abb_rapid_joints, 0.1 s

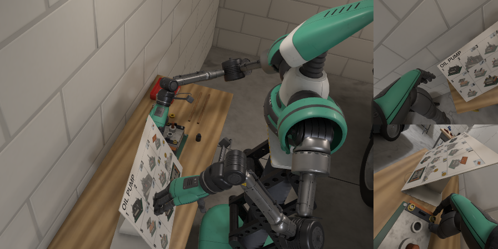R joints 45 30 -52 86 72 -66 -39, 490 -48 84, 0 -1 -100, 25 97 -1, 9, tips 15 30 125, 15 64 126, 6 44 74, -10 40 66, -21 39 59. L joints 2 57 41 118 66 -101 4, 372 464 343, 0 0 -100, -100 0 0, 96, tips 15 12 123, 21 -106 124, 4 -106 125, -13 -107 122, -28 -104 102. Torso joints 370. Base. Camera 390 1023 1132, 0 -74 -67, -99 -9 11
T_ROB_R: MoveAbsJ [45.5,29.7,-52.0,85.5,72.5,-66.3,-38.8], vmax, fine, tool0;
T_ROB_R: g_MoveTo 9.2;
T_ROB_R: Set_thumb [15.3,29.8,124.6];
T_ROB_R: Set_index [15.2,64.2,125.8];
T_ROB_R: Set_middle [6.2,43.6,74.0];
T_ROB_R: Set_ring [-9.5,40.0,65.9];
T_ROB_R: Set_little [-21.4,38.6,59.3];
T_ROB_L: MoveAbsJ [1.7,56.6,41.1,117.6,66.2,-101.2,3.9], vmax, fine, tool0;
T_ROB_L: g_MoveTo 96.0;
T_ROB_L: Set_thumb [15.0,12.0,123.1];
T_ROB_L: Set_index [21.1,-105.6,124.2];
T_ROB_L: Set_middle [4.0,-106.2,125.3];
T_ROB_L: Set_ring [-12.6,-106.9,121.5];
T_ROB_L: Set_little [-28.1,-104.4,102.2];
Set_torso [369.7];
Set_base [0.0,0.0,0.0];

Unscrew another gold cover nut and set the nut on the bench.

T_ROB_R: MoveAbsJ [39.8,32.6,-51.6,97.4,49.2,-61.2,0.0], vmax, fine, tool0;
T_ROB_R: g_MoveTo 9.6;
T_ROB_R: Set_thumb [15.5,29.7,124.7];
T_ROB_R: Set_index [15.1,64.6,125.9];
T_ROB_R: Set_middle [6.1,43.6,74.0];
T_ROB_R: Set_ring [-9.5,40.1,66.0];
T_ROB_R: Set_little [-21.2,38.7,58.6];
T_ROB_L: MoveAbsJ [1.7,56.6,41.0,117.6,66.2,-101.2,3.9], vmax, fine, tool0;
Set_base [0.1,0.0,0.0];
